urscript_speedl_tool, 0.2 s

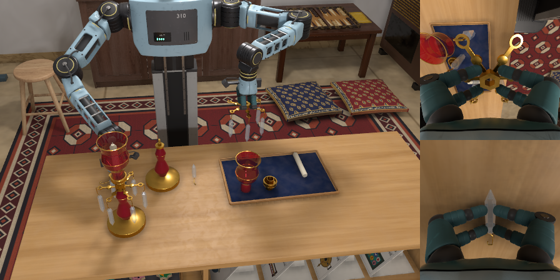R -347 1121 1148, 0 100 -1, 29 0 -96, 7, tips 19 -11 109, 19 12 108, -19 12 108, -19 -11 108. L 136 855 1265, 0 100 5, -11 -5 99, 21, tips 19 18 109, 19 -19 109, -19 -18 109, -19 18 109. Base. Camera 1118, 0 62 78, 100 -1 0

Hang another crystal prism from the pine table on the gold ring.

speedl(in_tool([0.001, 0.004, -0.008, 0.00, 0.00, 0.00]), a=5) # right
rq_move(255) # right
set_thumb([0.000, 0.000, 0.000]) # right
set_index([0.000, 0.000, 0.000]) # right
set_middle([0.000, 0.000, 0.000]) # right
set_ring([0.000, 0.000, 0.000]) # right
speedl(in_tool([0.000, 0.000, 0.000, 0.00, 0.00, 0.00]), a=5) # left
rq_move(241) # left
set_thumb([0.000, 0.000, 0.000]) # left
set_index([0.000, 0.000, 0.000]) # left
set_middle([0.000, 0.000, 0.000]) # left
set_ring([0.000, 0.000, 0.000]) # left
set_base([0.000, 0.000, 0.00])
